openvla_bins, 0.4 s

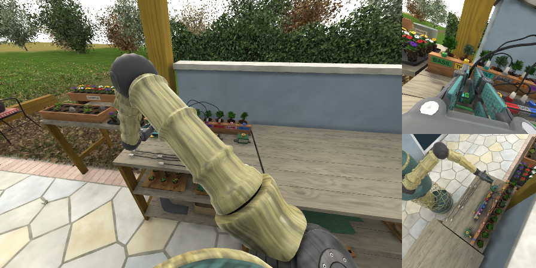R -345 -54 941, 19 -44 88, 98 8 -17, 12. Base. Head -36 35. Camera 615, 0 -82 -57

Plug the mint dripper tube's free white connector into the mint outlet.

120 106 161 153 120 124 0 128 128 128 128 128
